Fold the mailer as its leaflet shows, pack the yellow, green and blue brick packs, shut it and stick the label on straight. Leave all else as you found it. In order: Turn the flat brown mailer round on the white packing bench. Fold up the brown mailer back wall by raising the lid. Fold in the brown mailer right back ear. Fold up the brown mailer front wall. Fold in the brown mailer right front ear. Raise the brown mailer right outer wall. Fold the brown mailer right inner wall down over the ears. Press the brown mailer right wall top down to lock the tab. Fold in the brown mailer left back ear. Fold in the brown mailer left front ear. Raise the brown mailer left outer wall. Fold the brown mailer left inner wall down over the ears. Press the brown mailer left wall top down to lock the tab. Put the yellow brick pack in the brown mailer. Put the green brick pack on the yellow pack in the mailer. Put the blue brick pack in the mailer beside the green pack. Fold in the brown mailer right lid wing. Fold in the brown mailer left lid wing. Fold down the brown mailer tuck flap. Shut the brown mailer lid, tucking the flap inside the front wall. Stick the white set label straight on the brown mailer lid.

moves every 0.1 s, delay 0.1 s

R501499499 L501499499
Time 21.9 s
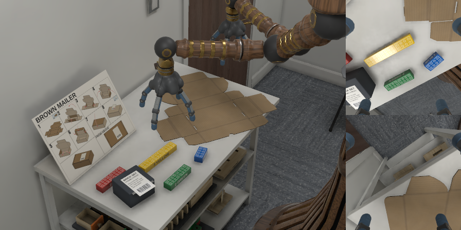C537 R565832815500600500458500409195t500390679i609500679m500609679r391500679e628773731 L489811664500600500542500591195t500610679i610500679m500390679r390500679e593745670

B499497497
B497489490
R501499499 L501499499 B494479480
B491469471
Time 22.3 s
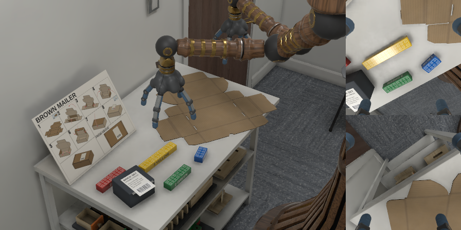C537 R573831820501600500455501411195t500390679i609500679m500609679r391500679e634773735 L492811671501600500545499589195t500610679i610500679m500390679r390500679e597745675

B488461462
B485454456
B483449451
B482446449
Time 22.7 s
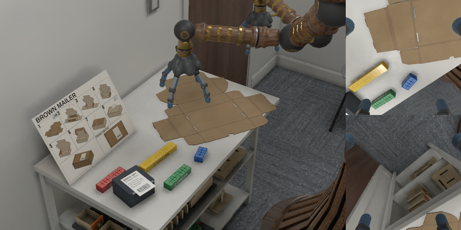C537 R613832844500600500444500417195t500390679i609500679m500609679r391500679e661773752 L514811708500600500556500583195t500610679i610500679m500390679r390500679e618745697

B482447448
B483449449
B485452453
B487458459
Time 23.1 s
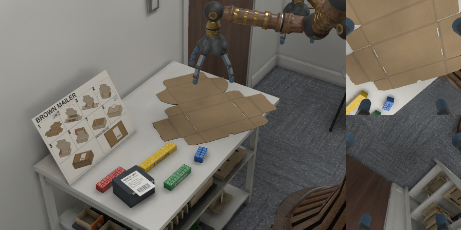C537 R663832865500600500432500427195t500390679i609500679m500609679r391500679e696773766 L544810745500600499568500573195t500610679i610500679m500390679r390500679e644745718

B489465466
B492474474
B495484484
hold
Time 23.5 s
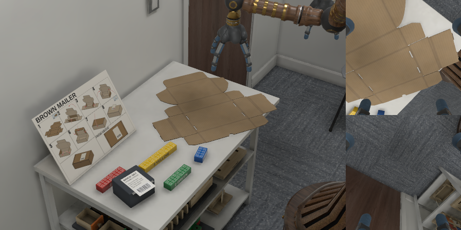C537 R690832873499600500426499433195t500390679i609500679m500609679r391500679e715773772 L562810763500600499574501567195t500610679i610500679m500390679r390500679e659745728

hold
hold
hold
hold
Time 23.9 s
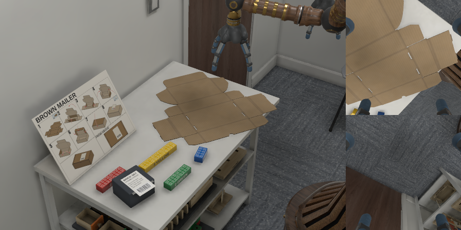C537 R689831872500600500426500433195t500390679i609500679m500609679r391500679e715773772 L561811762500600500574500567195t500610679i610500679m500390679r390500679e660745728

hold
hold
hold
hold
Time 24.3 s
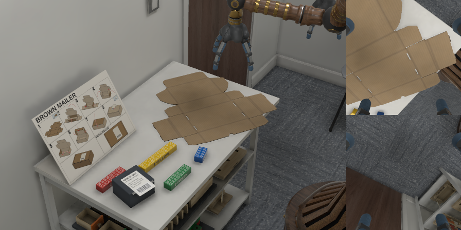C537 R690832873500600500426500433195t500390679i609500679m500609679r391500679e715773772 L562810763500600500574500567195t500610679i610500679m500390679r390500679e660745728

hold
hold
L500499500
L499498501501502500500
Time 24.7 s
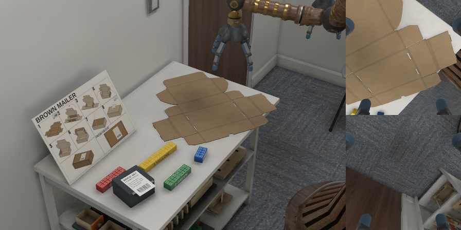C537 R690832873500600500426500433195t500390679i609500679m500609679r391500679e715773772 L561811763500600500574500567195t500610679i610500679m500390679r390500679e660745728

L496497503501503501500
L493496504502504501500
L490495506503506501500
L488494508503508501500
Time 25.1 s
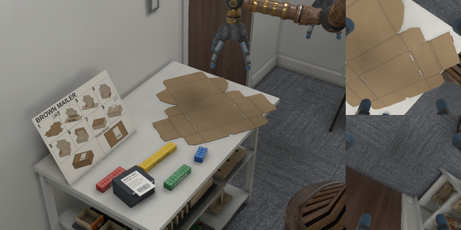C537 R690832873500600500426500433195t500390679i609500679m500609679r391500679e715773772 L559809766499600502578499562195t500610679i610500679m500390679r390500679e658745729

L486493510504509501500e484501502
L485492512504510502500e483501501
L483491512505512502500e482500501
L481490513505514503500e480500502
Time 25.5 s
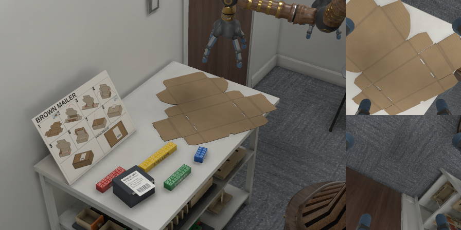C537 R690832873500600500426500433195t500390679i609500679m500609679r391500679e715773772 L552806771497600508587498549195t500610679i610500679m500390679r390500679e651745729

L479490514505515503500e478501501
L478488515505515504500e477500501
L477488515505517504500e476499500
L476488514506518505500e474500499
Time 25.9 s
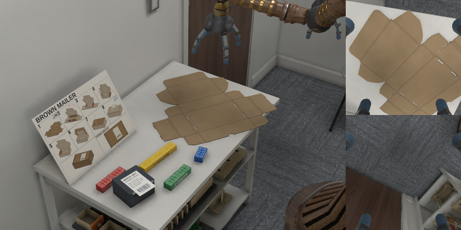C537 R690832873500600500426500433195t500390679i609500679m500609679r391500679e715773772 L542801779495599515596501526195t500610679i610500679m500390679r390500679e642745729

L475488513506519505500e473500498
L475487512505520506500e472500498
L475488511505521506500e471500496
L475490510505522506500e470501495
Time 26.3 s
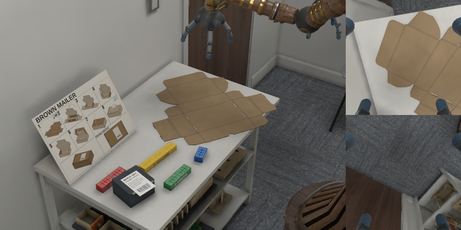C537 R690832873500600500426500433195t500390679i609500679m500609679r391500679e715773772 L531796785493597523600508496195t500610679i610500679m500390679r390500679e630746728

L474491508504523507500e469501493
L475492507504523507500e469501492
L476493505503523507500e470500491
L477495502503524507500e470500489
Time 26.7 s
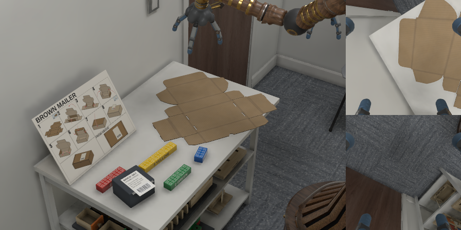C537 R690832873500600500426500433195t500390679i609500679m500609679r391500679e715773772 L520793789493595529591518462195t500610679i610500679m500390679r390500679e618746724

L477497500503524507500e470500488
L478500498503524507500e470501486
L480502496502524507500e471502485
L481504493502524507500e472501484
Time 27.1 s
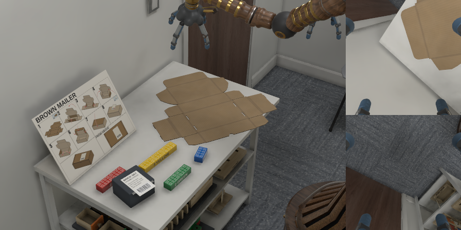C537 R690832873500600500426500433195t500390679i609500679m500609679r391500679e715773772 L511793789495594534568528432195t500610679i610500679m500390679r390500679e605747718

L482507491502523506500e472500483
L483509489501523506500e473500483
L485511486501523506500e474501482
L487513484501522505500e475501481
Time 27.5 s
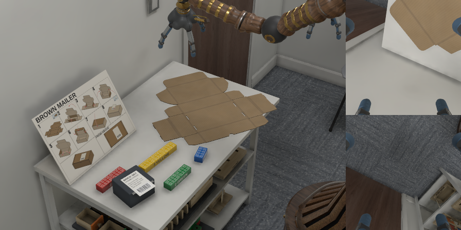C537 R690832873500600500426500433195t500390679i609500679m500609679r391500679e715773772 L503797785499593536537533413195t500610679i610500679m500390679r390500679e595748710

L488515482501521504500e476500481
L489516480501521503500e478499481
L491517479501520503500e479499481
L492518478502519503500e481500480
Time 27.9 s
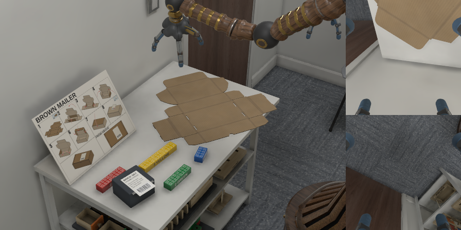C537 R690832873500600500426500433195t500390679i609500679m500609679r391500679e715773772 L499804777505593535506535407195t500610679i610500679m500390679r390500679e586749701

L494518477502518502500e482500481
L495518476501517502500e483499482
L496519476501516501500e484498481
L497519476502514501500e486499483
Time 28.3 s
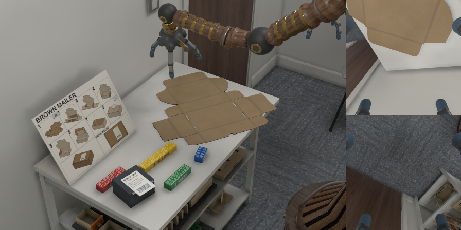C537 R690832873500600500426500433195t500390679i609500679m500609679r391500679e715773772 L497813768512593535480537409195t500610679i610500679m500390679r390500679e580750692

L498518476502513501500e488499484
L500516477502513501500e488499485
L500515478502512500500e489498486
L501515479502510500500e490498488
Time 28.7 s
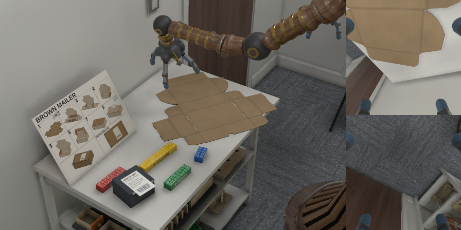C537 R690832872500600500426500433195t500390679i609500679m500609679r391500679e715773772 L496821758518592534462539416195t500610679i610500679m500390679r390500679e576752684

L501514481502509500500e491497489
L502513482501508500500e491497490
L502510484501507500500e492498492
L502508486502506500500e493497493
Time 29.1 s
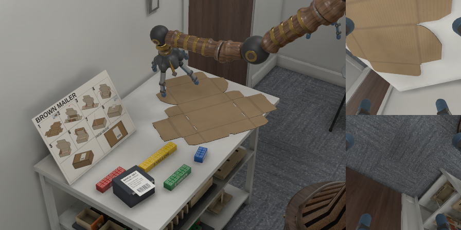C537 R690832872500600500426500433195t500390679i609500679m500609679r391500679e715773772 L497827750522591534451541423195t500610679i610500679m500390679r390500679e574752679

L502507488502505500500e494497495
L502505490501504500500e494496497
L502504493e495497499
L502502495500501500500
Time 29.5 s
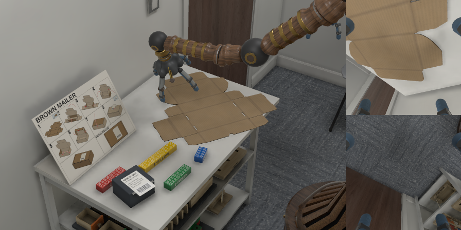C537 R690832872500600500426500433195t500390679i609500679m500609679r391500679e715773772 L497830746524591534447542426195t500610679i610500679m500390679r390500679e574753676

hold
hold
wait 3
L502497499
hold
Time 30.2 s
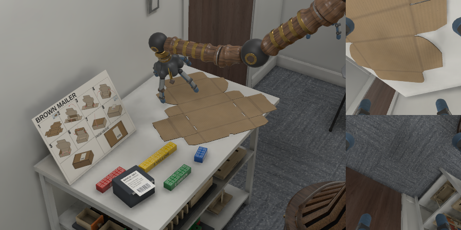C537 R690832873500600500426500433195t500390679i609500679m500609679r391500679e715773772 L498830746525591534447542427195t500610679i610500679m500390679r390500679e574753676

hold
R498499497 Li499500500m500501500r501500500
R483501485500503502500t500506500i494500500m500494500r506500500 L500502498t500494500i494500500m500506500r506500500
R467502473499507504500t500512500i489500500m500489500r511500500 L499505497t500488500i488500500m500512500r512500500
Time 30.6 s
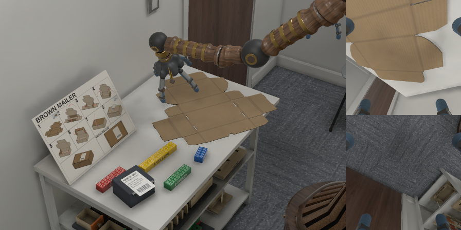C537 R688832872500600500426500433195t500391679i609500679m500609679r391500679e715774770 L498830746525591534447542427195t500609679i609500679m500391679r391500679e574753676

R460503467499508504500t500511500i489500500m500489500r511500500 L499507495t500489500i488500500m500512500r512500500
R458503466499508504500t500508500i489500500m500489500r511500500 L499507495t500491500i489500500m500511500r511500500
R459503466498507504500t500506500i489500500m500489500r511500500 L499506496t500494500i489500500m500511500r511500500
R459503467498507505500t500505500i489500500m500489500r511500500 L499506496500500500500t500495500i489500500m500511500r511500500
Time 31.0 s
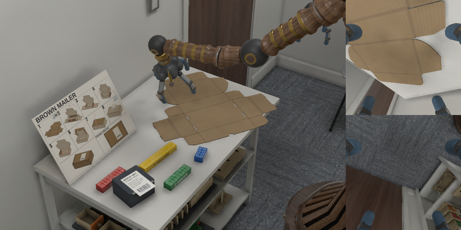C537 R671833857494600499418495443171t500404679i595500679m500595679r405500679e714777761 L497833744525591534447542427170t500595679i594500679m500406679r406500679e573752676

R460503467498508505500t500506500i496500500m500496500r504500500 L499506496t500494500i496500500m500504500r504500500
R460503467498508505500t500507500i496500500m500496500r504500500 L499506496t500493500i496500500m500504500r504500500
R459503467498507504500t500501500i496500500m500496500r504500500 L499506496t500501500i494500500m500506500r506500500
R459503467499507504500t500510501i477500500m500477500r523500500 L500506496t500490501i476500500m500524500r524500500
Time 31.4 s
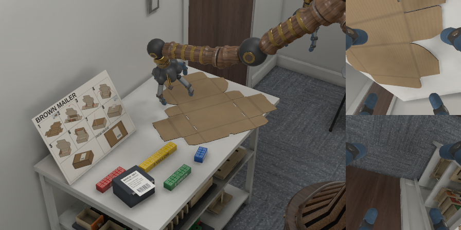C537 R653835843488599498413488453155t500412679i587500679m500587679r413500679e713779753 L496837743525591534447542427154t500588679i586500679m500414679r414500679e571751676

R459503467499507505500t500501500i499500500m500499500r501500500 L500506496t500498500i500500499m500500499r500500499
R460503466498508505500t500506500i495500500m500495500r505500500 L499506496t500497500i506500500m500494500r494500500
R460503467498508505500t500498499i510500499m500510499r490500499 L499505497t500502499
R460503467498507505500t500499499 L500504497t500500499i505500500m500495500r495500500
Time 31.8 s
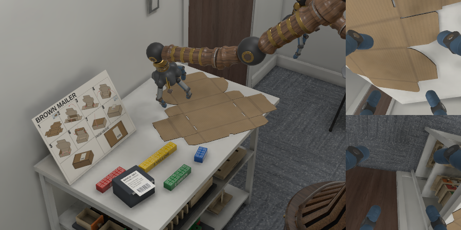C537 R634836828482598498408482464142t500417680i578500680m500578680r422500680e712780748 L495840741525591534447542427147t500585680i582500679m500418679r418500679e570750676

R460503467499507505500 L501505497
R460503467499508505500i503500500m500503500r497500500 L501505498
R460503467499508505500 L502504498
R460503467498507505500 L502503498
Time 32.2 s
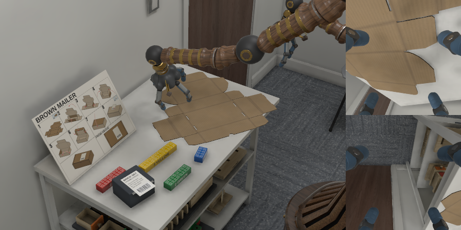C537 R616838813475597499406476476150t500415679i584500679m500584679r416500679e711781744 L494843740525591534447542427149t500585679i584500679m500416679r416500679e569749676

R460503467498507505500 L502503499
R460503468499507505500 L501503500
R460502467499507505500 L502503499
R460502467499508505500 L502502499
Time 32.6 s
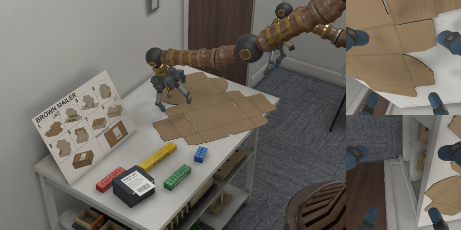C537 R598839799469595500406469487150t500415679i585500679m500585679r415500679e707780742 L494845740525591534447542427149t500585679i584500679m500416679r416500679e568747676

R461503467499508505500 L503502499
R460502467499507505500 L503502499
R460502468499507505500 L503503499
R460503468499508504500 L502502499
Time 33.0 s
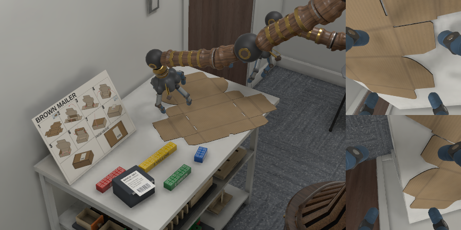C537 R579841784464593502407464499150t500415679i585500679m500585679r415500679e700779740 L495847740525591534447542427149t500585679i584500679m500416679r416500679e567747676

R462504468499507504500 L503501499
R466507471499506504500 L503502499
R479514481499504503500 L503502499
R493520491 L503502499
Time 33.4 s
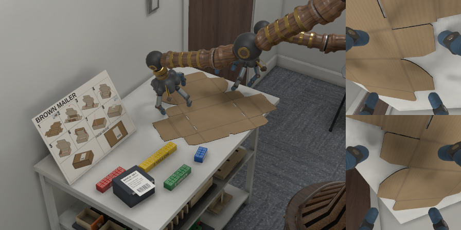C537 R563844770459591504409459509150t500415679i585500679m500585679r415500679e693776739 L495849740525591534447542427149t500585679i584500679m500416679r416500679e567746677

R501516498 L503502499
R502509500500500501500 L503502500
R502505500 L502502500
R502504500 L503502499
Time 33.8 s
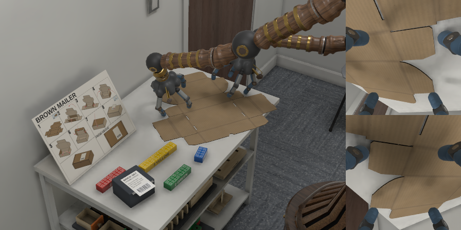C537 R562850769459591504410458510150t500415679i585500679m500585679r415500679e692776739 L495851740525591534447542427149t500584679i584500679m500416679r416500679e564743678

R501502500 L504502498
hold
L504501499t500503501
Lt500504501
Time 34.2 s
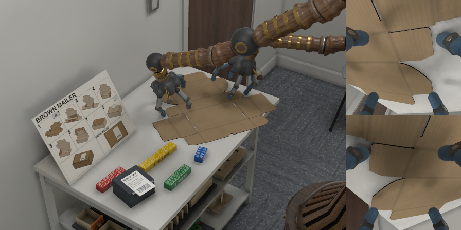C537 R562851769459591504409459510150t500416679i585500679m500585679r415500679e692776739 L494851740524591533446541426147t500582678i584500679m500416679r416500679e564742678

Lt500505501
Rt500499501 Lt500506500
R501501497 L509500496
R500500494 L514499494t500506500
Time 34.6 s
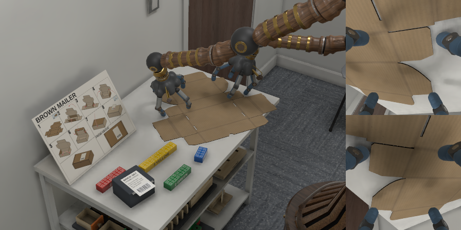C537 R562851769459591504409459510150t500416679i585500679m500585679r415500679e692776739 L494851740524591533446540426148t500583679i584500679m500416679r416500679e566744678

R500500492 L517499491502499499500t500505500
R500499492 L518500491502498498500
R504499495500499502500 L521500490502496498500
R508500499500497501500 L525501489501494498500
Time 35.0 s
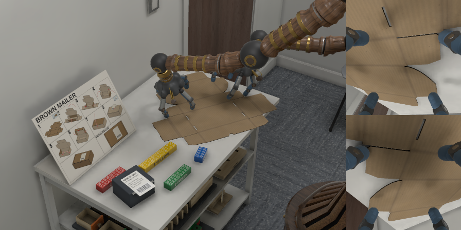C537 R562851766459591504409459509150t500415679i585500679m500585679r415500679e693776738 L500850737523591534447541425152t500587679i584500679m500416679r416500679e577758672

R513500502500495501500t500499499 L530501487501492498500
R515500504500494501500 L532501486501491498500t500498500
R517500505500493501500 L533502484501491498500t500495500
R518500505500492501500 L532502484502491498500t500494500
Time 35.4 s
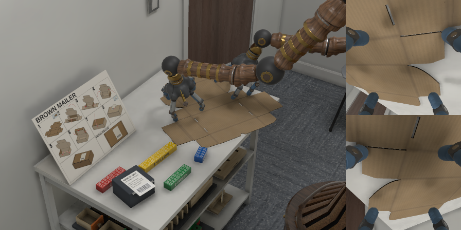C537 R568850767459591501409459501151t500414678i585500679m500585679r415500679e698778738 L512850730518591536458541419155t500590679i584500679m500416679r416500679e595771664

R519500504500490501500 L532501484502490498500t500493500
R518500504499490501500t500501501 L532501483501490498500t500494500
R516500504499490501500t500501501 L531501483501490499500t500494500
R515501503500489501500 L530500483501490499500
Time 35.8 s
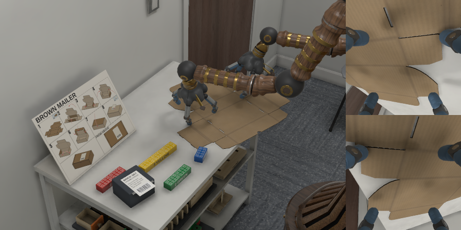C537 R574850769459591495410459489151t500414679i585500679m500585679r415500679e703780738 L523851724514591539468541415151t500587678i584500679m500416679r416500679e613779657

R513501502500489501500t500501500 L529500482501489499500t500495501
R511501501500490501500 L528500482501489499500
R509500501499490501500 L525500483501490499500
R507500500499489501500 L522500485500491499500
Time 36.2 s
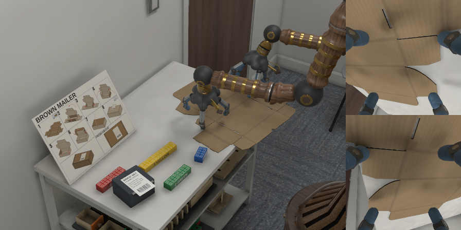C537 R579851769460591489413458475149t500416679i585500679m500585679r415500679e705780739 L534851717507591541482542411148t500583679i584500679m500416679r416500679e629783650

R504500499500489500500 L518500487500493499500
R503499499500491500500 L514498490501495499500t500499500
R500489504499495501500t500498500 L505492495501497499500t500501500
R499481507 L499487498
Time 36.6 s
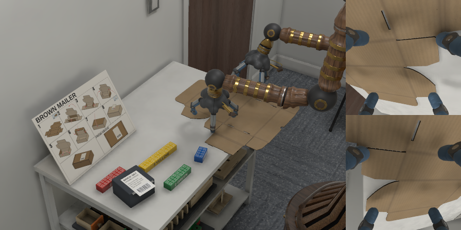C537 R581850769462591483417458463149t500416679i585500679m500585679r415500679e703779740 L541850712504591542491543410146t500581679i584500679m500416679r416500679e636784647

R499485505499500500500 L497489500t500503500
hold
R501498500
hold
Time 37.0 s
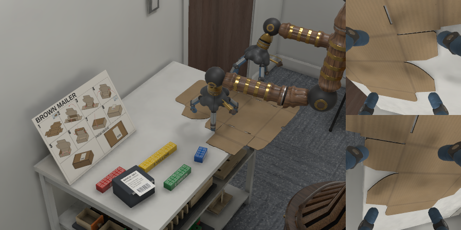C537 R580845771462591482417458463150t500415679i585500679m500585679r415500679e703779741 L540847712504590542491543410149t500584679i584500679m500416679r416500679e635784647

R501498501499501500500t500503500i497500500m500497500r503500500 L502497500t500497500i498500500m500502500r502500500
R499496505495504499500t500509500i492500500m500492500r508500500e490497502 L506492500500499502500t500491500i492500500m500508500r508500500
R498494509491508498500t500512500i488500500m500488500r512500500 L512488500500497503500t500488500i489500500m500511500r511500500
R498494509489510497500i488500500m500488500r512500500 L521491499500496504500i489500500m500511500r511500500
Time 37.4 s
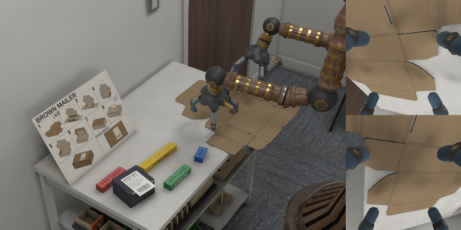C537 R579844772462590479415457469139t500421679i580500679m500580679r420500679e700778742 L541845712502591542492542410139t500578679i580500679m500420679r420500679e639785646

R499496509489510496500t500505500i488500500m500488500r512500500 L529496499500496505500t500495500i488500500m500512500r512500500e532500481
R498497509489510497500t500504500i488500500m500488500r512500500 L533499500500496506500t500497500i488500500m500512500r512500500
R499499508489510497500t500505500i488500500m500488500r512500500 L533500499500495506500t500496500i488500500m500512500r512500500
R499499508489510497500t500509500i488500500m500488500r512500500 L533501498500495506500t500491500i488500500m500512500r512500500
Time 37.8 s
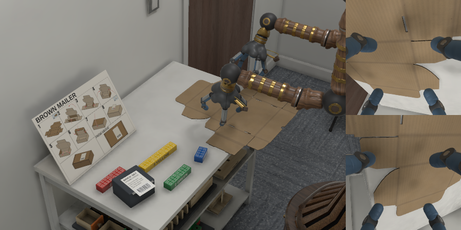C537 R578843775463588470410458490117t500429679i565500679m500565679r435500679e695776746 L552844712493591542494541409117t500571679i566500679m500434679r434500679e654784637

R499499508490510497500t500512500i488500500m500488500r512500500 L532501499500496506500t500488500i488500500m500512500r512500500
R498499508490510497500t500512500i494500500m500494500r506500500 L532501500500496505500t500488500i488500500m500512500r512500500
R499499508489510497500t500512500i495500500m500495500r505500500 L531500499500495505500t500487500i494500500m500506500r506500500
R499499508489509497500t500503499i494500499m500494499r506500499 L532500499500495506500t500488500i494500500m500506500r506500500e527490474
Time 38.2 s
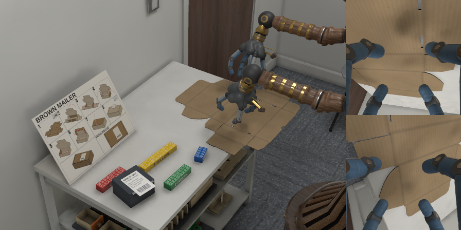C537 R577843779462583460408464513089t500444679i553500679m500553679r447500679e690773750 L567844711481590540498540409086t500555679i551500679m500449679r449500679e669781628

R498499508489509497500t500513496i477500493m500477493r523500493 L532500499500496506500t500492498i487500497m500513497r513500497e524489471
R499499507489510497500t500504500i498500500m500498500r502500500 L532501498500496506500t500498500i497500500m500503500r503500500
R498499508490510497500t500511498i488500497m500488497r512500497 L532501499501495506500t500499500
R498500508490510497500t500497502i510500503m500510503r490500503 L531500500501495506500e524487482
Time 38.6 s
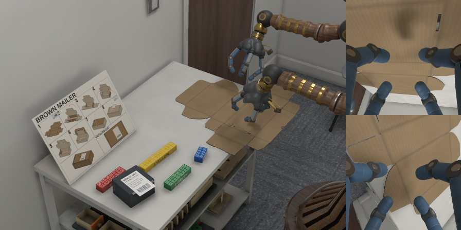C537 R576843782460579453409471529070t500452677i542500677m500542677r458500677e686770754 L578845711472588538500540408072t500548679i544500678m500456678r456500678e681775618

R498499508489510497500 L531501499500496505500e516488478
R498500508489510497500 L531501499500496505500m500499500e517487480
R496501508490510497500 L532501499500495506500i501500500e516487482
R494502508490510497500 L531501498500495506500e514487482
